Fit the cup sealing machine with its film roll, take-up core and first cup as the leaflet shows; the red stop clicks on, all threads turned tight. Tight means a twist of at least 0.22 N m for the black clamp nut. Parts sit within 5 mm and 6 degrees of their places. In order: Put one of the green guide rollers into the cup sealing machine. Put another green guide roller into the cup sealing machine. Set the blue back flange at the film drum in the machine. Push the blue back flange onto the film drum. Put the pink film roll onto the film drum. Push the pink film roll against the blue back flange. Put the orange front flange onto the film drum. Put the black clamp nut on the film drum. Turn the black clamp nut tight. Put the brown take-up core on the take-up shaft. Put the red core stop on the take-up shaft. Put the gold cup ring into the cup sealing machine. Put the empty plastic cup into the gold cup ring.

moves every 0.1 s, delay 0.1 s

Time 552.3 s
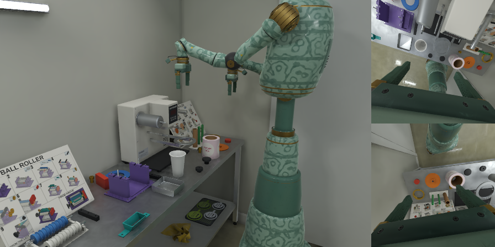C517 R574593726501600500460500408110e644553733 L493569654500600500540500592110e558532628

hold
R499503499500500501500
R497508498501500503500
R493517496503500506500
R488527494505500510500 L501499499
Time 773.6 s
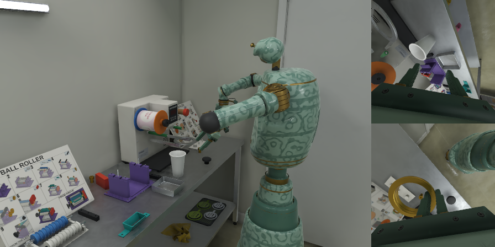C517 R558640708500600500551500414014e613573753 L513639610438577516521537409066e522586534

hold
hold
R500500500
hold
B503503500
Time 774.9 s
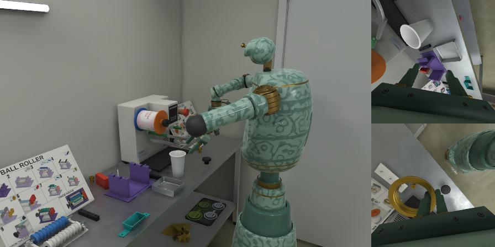C517 R543640694499600500551500414014e598573739 L498639597438577516521536409066e506586521

B529541499
B528540499
B527538498
B525535498
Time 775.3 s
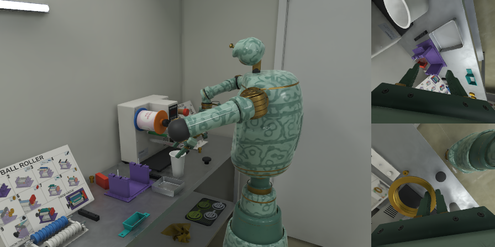C517 R527640680499600500551500414014e583573726 L481639584438577517521537409066e490586508

B522531499
B519526500
B515520500
B510513499
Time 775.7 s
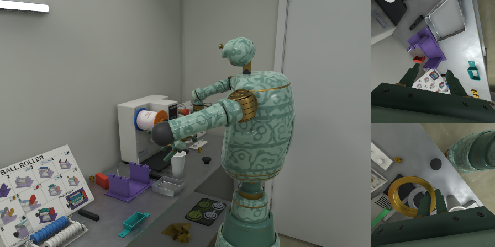C517 R514640670499600500550500414014e570573715 L469639574438577517520537409066e477586498

B505507499
hold
hold
hold
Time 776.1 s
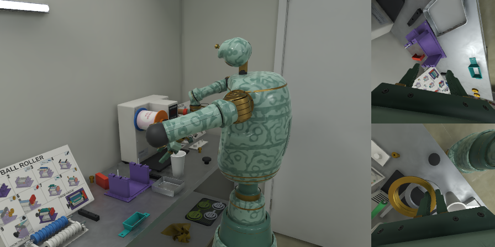C517 R511640667499600500550500413014e567573712 L465639571438577517520537409066e473586495

hold
R495499497
R490499494
R483501490
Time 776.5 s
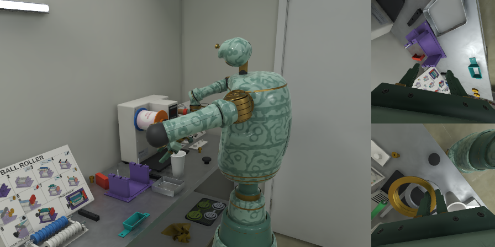C517 R511640667499600500550500413014e566574712 L465639571438577517520537409066e473586495

R478505488
R480512489
R486516492
R494514496
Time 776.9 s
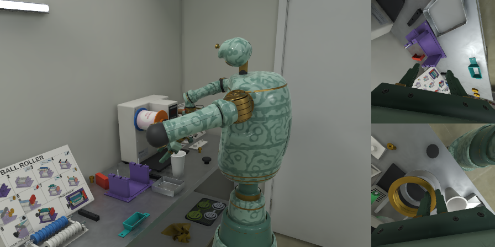C517 R503642663500600500550500413014e556576710 L465639571438577517520537409066e473586495

R499510499
R500505500
hold
hold
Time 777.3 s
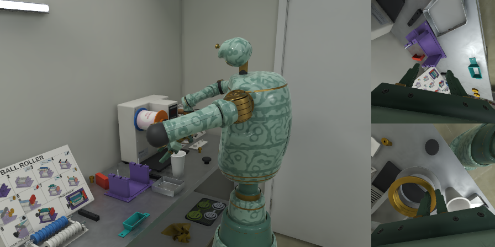C517 R501647662499600500550500413014e554578709 L465639571438577517520537409066e473586495

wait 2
R501500499
R501501499
R502502499
R502503499501499499500
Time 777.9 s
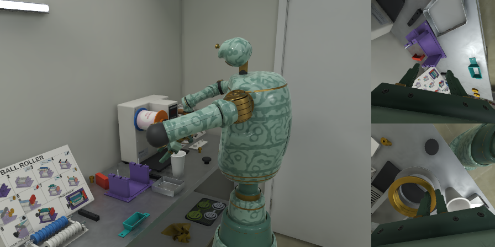C517 R501648662499600500550500413014e554579709 L465639571438577517520537409066e473586495

R502503499
R502504499
R502504499
R502504499
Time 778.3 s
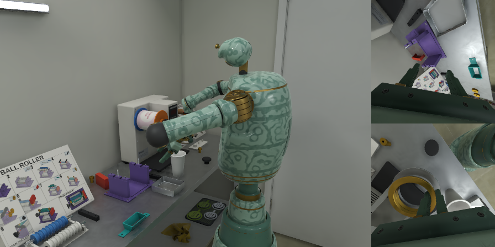C517 R502650661500600501551500414014e553579709 L465639571438577517520537409066e473586495

R502504500
R501504500
R500504500
R500505500
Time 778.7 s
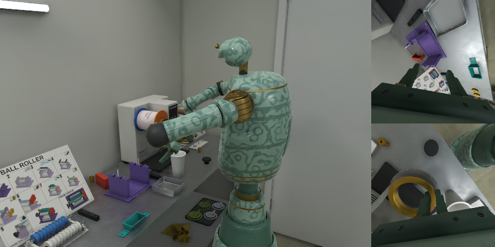C517 R502652661500600501551500414014e554580709 L465639571438577517520537409066e473586495

R501505500
R501504500
R500504499
R500504499
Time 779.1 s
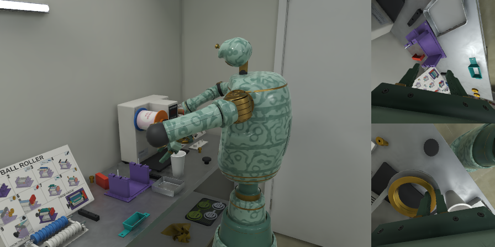C517 R502654661500600501551500414014e553581709 L465639571438577517520537409066e473586495

R500503500
R500499500
hold
hold
hold
